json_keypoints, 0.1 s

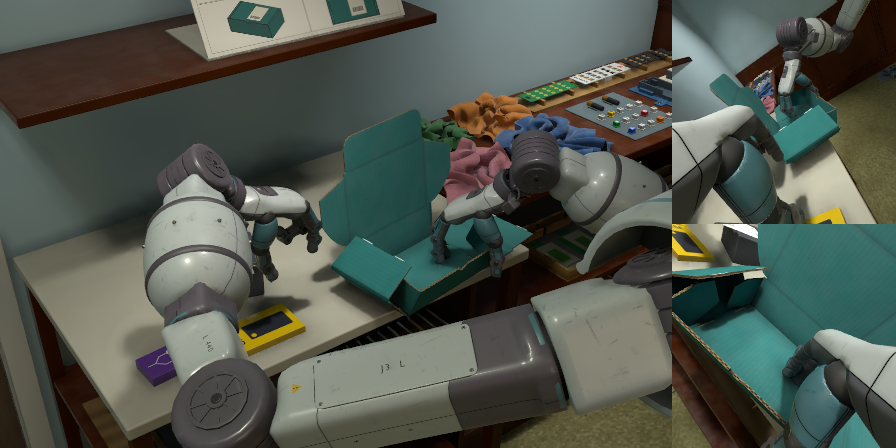R 671 -76 826, -6 -3 -100, 93 37 -6, 91, tips 22 1 153, 29 114 155, 6 112 155. L 738 269 935, 2 -19 -98, -9 98 -19, 43, tips 21 -14 153, 21 -102 155, 8 -54 93. Base. Camera -287 881 1732, 70 -48 -52, -57 -82 -2
{"right": {"points": [677.4, -72.6, 946.1, 619.0, -96.6, 829.9, 722.4, -55.8, 822.8], "thumb": [21.9, 0.8, 153.1], "index": [29.2, 113.6, 155.1], "middle": [6.0, 111.5, 154.6]}, "left": {"points": [735.2, 291.1, 1053.1, 734.8, 299.7, 929.3, 740.3, 237.7, 941.2], "thumb": [21.4, -14.3, 153.4], "index": [21.3, -101.8, 154.6], "middle": [8.3, -54.5, 92.7]}, "base": [0.0, 0.0, 0.000]}

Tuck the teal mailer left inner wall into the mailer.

{"right": {"points": [681.8, -72.1, 932.7, 624.6, -94.7, 818.9, 713.6, -59.6, 807.9], "thumb": [22.1, 1.6, 153.2], "index": [30.3, 115.2, 154.9], "middle": [6.0, 102.5, 155.6]}, "left": {"points": [728.2, 285.2, 1047.1, 728.0, 284.7, 922.5, 734.3, 220.7, 940.7], "thumb": [21.4, -10.3, 153.4], "index": [21.3, -104.8, 154.6], "middle": [8.2, -54.8, 92.1]}, "base": [0.2, 0.1, 0.001]}
